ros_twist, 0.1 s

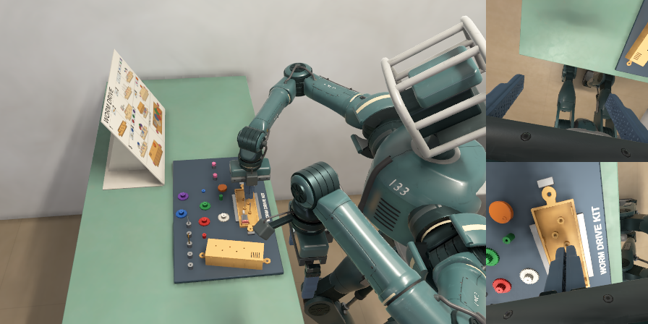R 392 -249 57, 0 -1 -100, -100 -1 0, 1. L 359 208 327, 0 0 -100, 0 -100 0, 110. Base. Camera 544 720 1047, -10 -74 -66, -99 11 2

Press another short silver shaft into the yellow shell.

right_twist: {linear: {x: 0.000, y: -0.001, z: -0.025}, angular: {x: 0.00, y: 0.00, z: 0.00}}
right_gripper: {position: 0.000}
left_twist: {linear: {x: 0.000, y: 0.000, z: 0.000}, angular: {x: 0.00, y: 0.00, z: 0.00}}
left_gripper: {position: 0.110}
cmd_vel: {linear: {x: 0.000, y: 0.000}, angular: {z: 0.00}}
